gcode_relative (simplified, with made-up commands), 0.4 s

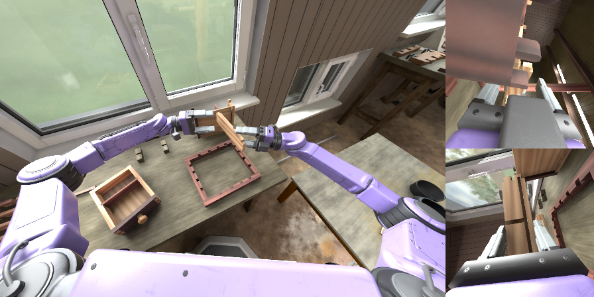R 510 -34 160, 12 99 0, 0 0 -100, 57. L 586 79 159, 15 -99 1, 0 1 100, 75. Base. Head 3 53. Camera 125 4 585, 61 3 -79, 6 -100 0

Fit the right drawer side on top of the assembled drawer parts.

T1 G91 G1 X0.0 Y0.0 Z0.0 A0.0 B0.0 C0.0 S46.2
T2 G91 G1 X3.1 Y-22.1 Z-0.3
